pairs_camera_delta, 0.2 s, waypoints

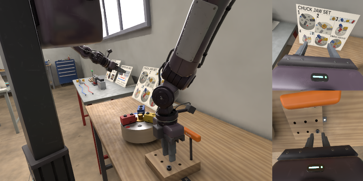R 109 213 559, 10 96 26, 39 20 -90, 27. L -105 -141 1243, 75 37 55, 53 17 -83, 70. Base. Camera 1232, -10 -96 -26

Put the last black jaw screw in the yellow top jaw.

R: position x=+1 y=+6 z=+2 rotation rx=+0.3 ry=-1.2 rz=-0.3 | L: position x=+0 y=+0 z=+0 | base forward=+0 left=+0 turn_left=+0.0
